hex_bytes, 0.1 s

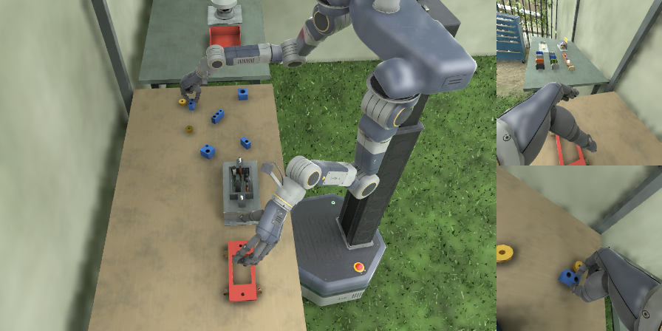R -240 1119 1270, 1 100 0, -99 1 17, 6, tips 15 31 124, 16 60 125, 6 44 68, -10 40 60, -21 40 54. L -31 932 523, -75 66 -2, -1 3 100, 96, tips 15 12 123, 21 -106 124, 4 -106 125, -13 -107 122, -28 -104 102. Base. Camera 1154, -1 77 63, 100 1 0

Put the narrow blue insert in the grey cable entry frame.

8387DE7198027FF7B8FFF8008008008008008008018017EE8018067E77FE8087F3800800800800800800000800800800800800800800800800800800800800800800800800800
